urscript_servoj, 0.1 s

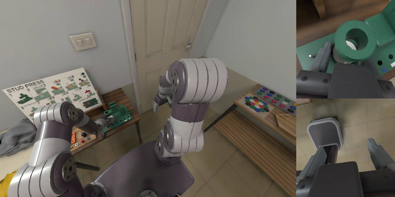R joints 29 -7 15 129 0 43 -29, 276 -309 195, 0 0 -100, 0 -100 0, 94. L joints -14 31 38 103 -23 -37 4, 495 26 19, 58 -39 -72, -56 -83 0, 60. Torso joints 642. Base. Camera 7 -40 733, 54 -33 -77, -52 -86 0
servoj([0.5078, -0.1217, 0.2634, 2.2568, 0.0005, 0.7440, -0.5082]) # right
rq_move(0) # right
servoj([-0.2431, 0.5471, 0.6674, 1.7919, -0.4072, -0.6434, 0.0766]) # left
rq_move(92) # left
set_torso([0.642])
set_base([0.000, 0.000, 0.0000])

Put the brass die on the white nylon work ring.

servoj([-0.2390, 0.5277, 0.6707, 1.8115, -0.4097, -0.6474, 0.0746]) # left
